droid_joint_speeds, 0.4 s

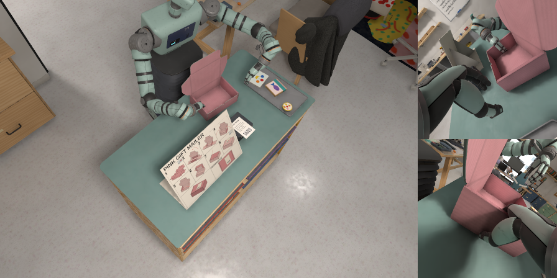R joints 49 28 -2 91 134 -136 9, 502 -153 837, -23 16 -96, 6 99 15, 4, tips 13 37 103, 17 53 105, 4 55 104. L joints 76 51 -29 83 133 -105 1, 576 152 962, -8 -9 -99, -21 98 -7, 44, tips 12 -11 104, 18 -67 105, 4 -67 105. Torso joints 153. Base. Camera 1214 -716 2239, -33 32 -89, 61 79 5

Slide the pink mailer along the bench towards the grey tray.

[-0.01, 0.01, 0.01, 0.00, 0.01, 0.00, -0.01, 1.00, 0.000, 0.000, 0.000, 0.000, 0.000, 0.000, 0.000, 0.000, 0.000, 0.01, -0.01, -0.01, 0.01, -0.01, 0.00, 0.01, 0.46, 0.000, 0.000, 0.000, 0.000, 0.000, 0.000, 0.000, 0.000, 0.000, 0.000, 0.022, 0.098, -0.046]
